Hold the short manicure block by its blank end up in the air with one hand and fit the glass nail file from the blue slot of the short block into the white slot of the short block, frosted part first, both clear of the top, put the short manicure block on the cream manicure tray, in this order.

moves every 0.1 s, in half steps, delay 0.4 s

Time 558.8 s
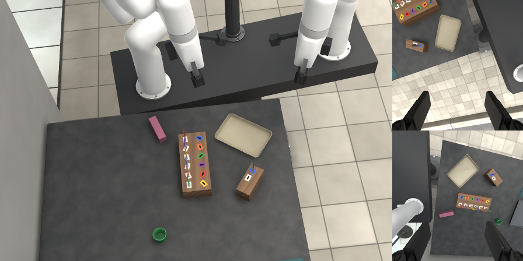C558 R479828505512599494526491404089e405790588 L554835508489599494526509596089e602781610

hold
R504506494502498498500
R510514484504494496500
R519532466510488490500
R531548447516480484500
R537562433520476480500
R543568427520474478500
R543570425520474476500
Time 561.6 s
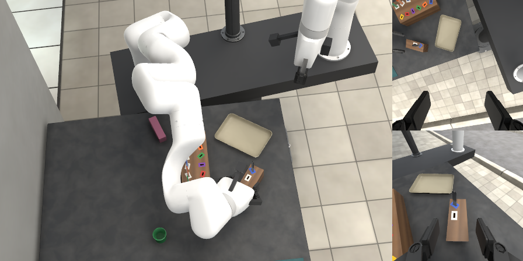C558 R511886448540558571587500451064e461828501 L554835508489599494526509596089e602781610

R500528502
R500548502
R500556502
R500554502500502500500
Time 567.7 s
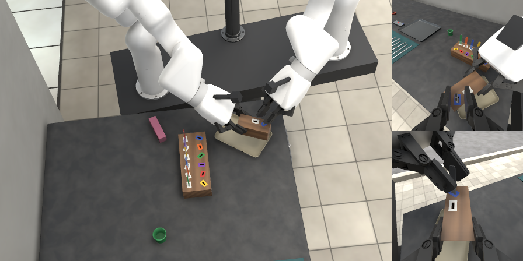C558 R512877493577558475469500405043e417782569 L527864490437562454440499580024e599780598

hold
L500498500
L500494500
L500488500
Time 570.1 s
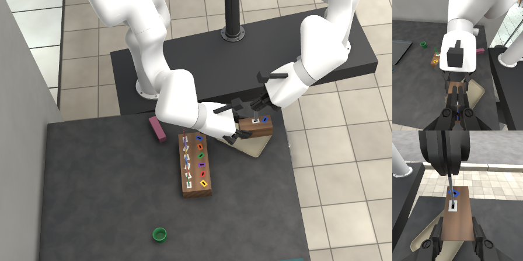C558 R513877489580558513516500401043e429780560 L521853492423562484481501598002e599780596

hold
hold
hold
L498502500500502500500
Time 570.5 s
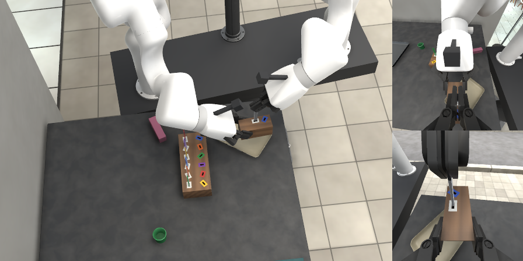C558 R513877489580559515518500402043e430780559 L521854492423562485482501598002e599780595

L498504502
hold
L500504500
L500504500
L500508500
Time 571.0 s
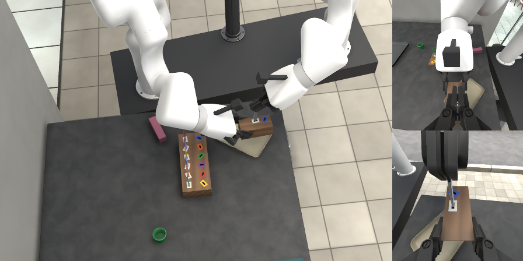C558 R513877489580559515518500402043e430780559 L520855493423562486483501598002e598780594

L502510500
L500516500
L500522500
L500526500
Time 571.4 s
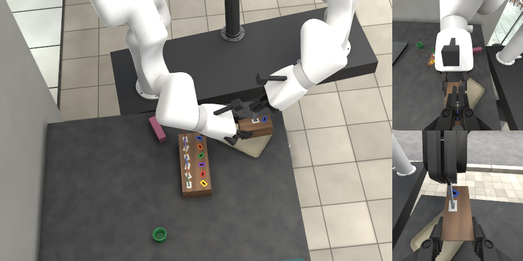C558 R513877489580559515518500402043e430780559 L520855493423562486483501598002e598780594

L500526500
L500526500
L500520500
L500514500
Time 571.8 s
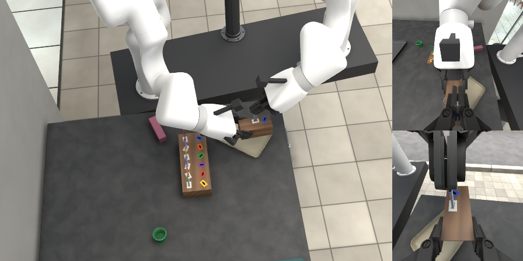C558 R513877489580559515518500402043e430780559 L521859493423562486483501599002e597780593

L500508500
L500508500
hold
L500502500
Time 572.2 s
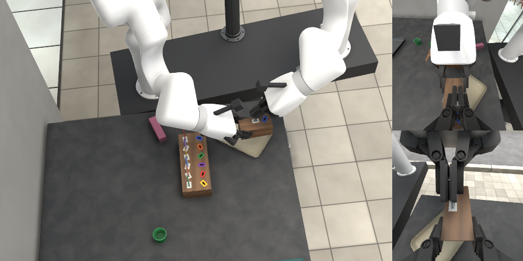C558 R513877489580559515518500402043e430780559 L521863493423562486483501598002e595780591

hold
hold
L500502500500500500520
hold
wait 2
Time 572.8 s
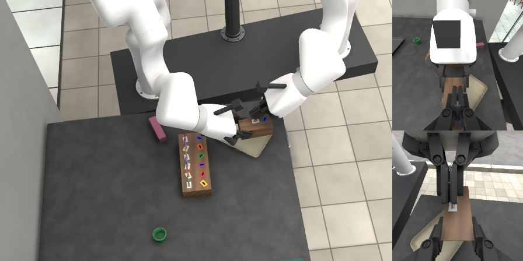C558 R513877489580559514518500402043e430780559 L521864493423562486483501598002e595780591

hold
hold
L504494500
L514486502
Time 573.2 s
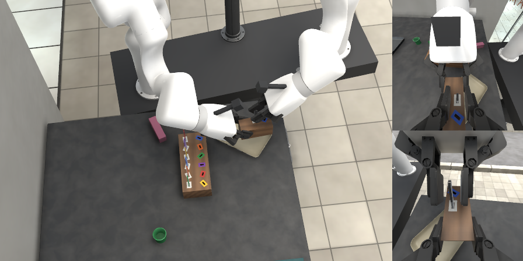C558 R513877489580558515518500402043e430780559 L521865493423562486483500598026e595781591

L534472505
L554460511
R498500502500504500500 L572450515
R496504506500508500500 L582446521
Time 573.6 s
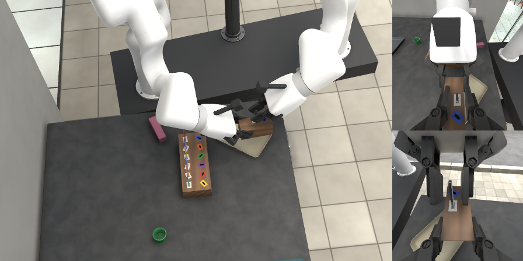C558 R513877489580558515518500402043e430780559 L521864493423562486483501599026e596780592

R490508516500516498500 L588448525e553508559
R484512526500526498500 L594452528
R481516532500534500500e431510537 L598456528
R479518536500538500500 L592458528
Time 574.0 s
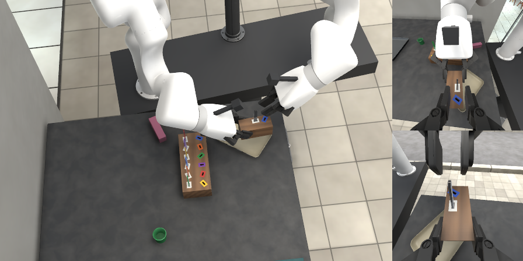C558 R513877489580559513517500401043e429780560 L532856495423562485482501598026e604780601

R477524534500538500500 L578462523
R477528534500538500500 L556474519
R481540530500536502500 L530486509
R484552526500534502500 L512494504
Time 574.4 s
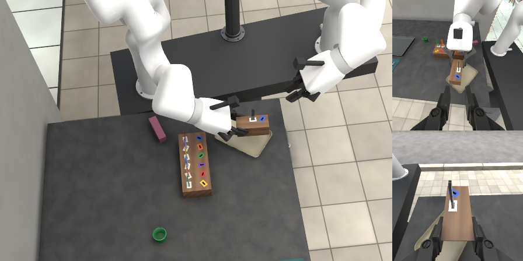C558 R510880494581558499499500400043e417782566 L550847500423562485482501598026e612783613

R490554516500526502500 L504498500
R494544504500516500500
R498526500502508498500
R500514500
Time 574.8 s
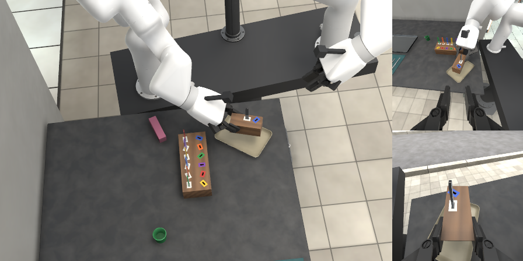C558 R506886500579558478474500404043e414783569 L560842503423562486482501598026e614785617

hold
hold
hold
R500506500
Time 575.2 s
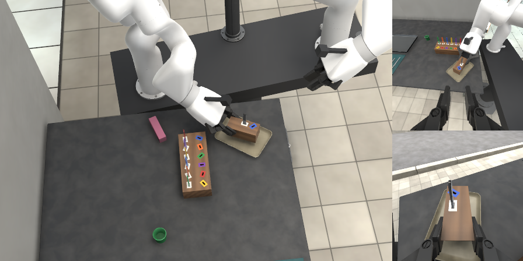C558 R504894502576558471464500407043e421781567 L560842503423562486483501598026e614784617

R500512500498500500500
R500518498
R500516500
R500512500
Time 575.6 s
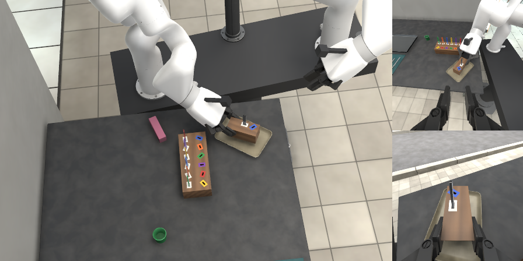C558 R505894502576558471464501407043e422781567 L560842503423562486483501598026e614784617

R500506500500500500516
R500504500
hold
hold
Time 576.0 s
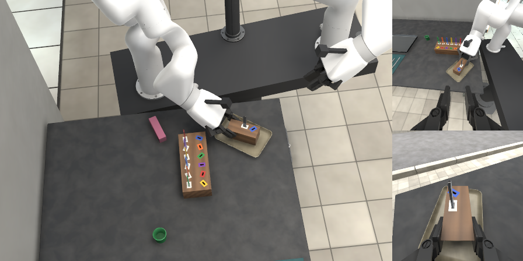C558 R505897501576558470464500407043e426781565 L560842503423562486483501598026e614784617

R500500500
R498490500
R496478502
R492458502
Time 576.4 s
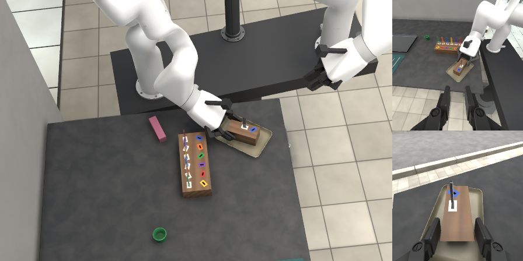C558 R505898501576558470464500407060e426781565 L560842503423562486483501598026e614784617

R488444506
R484428506e391536540
R478424510e364556526
R476426506e346578489
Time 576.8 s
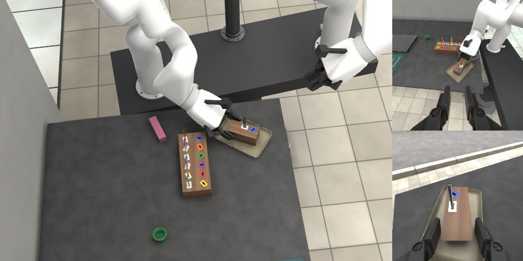C558 R504895502576558470464500407060e421781568 L560842503423562486483501598026e614784617

R480436504e328616407
R486446502e358628360
R488464504e414602383
R492476506e465558441
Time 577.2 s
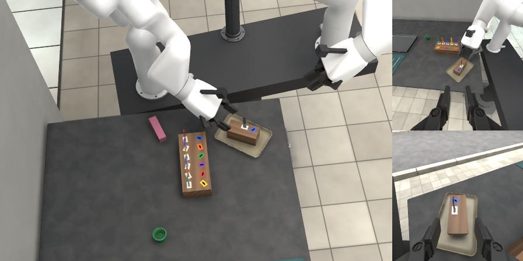C558 R500881503576558470464500407060e396792573 L560842503423562486483501598026e614784617

R496490504
hold
hold
hold
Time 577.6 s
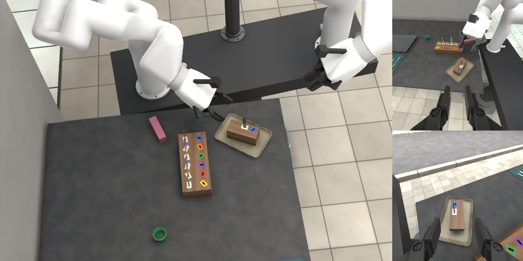C558 R497872504576558470464500407060e375812552 L560842503423562486483501598026e614784617

hold
hold
hold
hold
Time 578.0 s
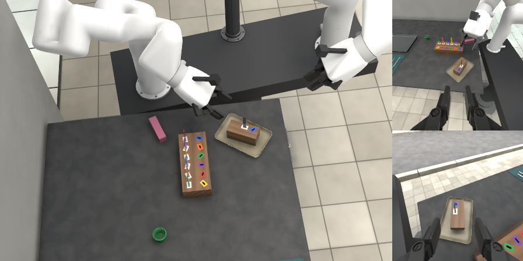C558 R497871504576558470464500407060e375812551 L560842503423562486483501598026e614784617

hold
hold
hold
hold
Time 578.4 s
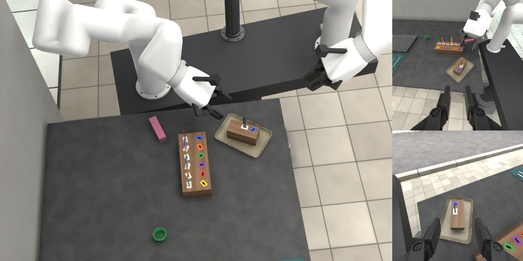C558 R497871504576558470464500407060e375812551 L560842503423562486483501598026e614784617

hold
hold
hold
hold
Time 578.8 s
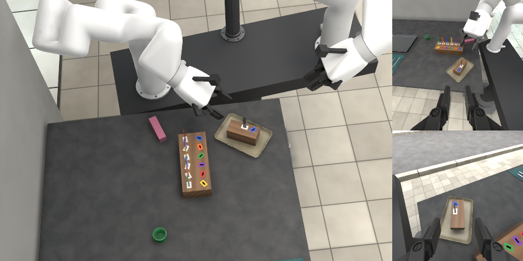C558 R497871504576558470464500407060e375812551 L560842503423562486483501598026e614784617

done
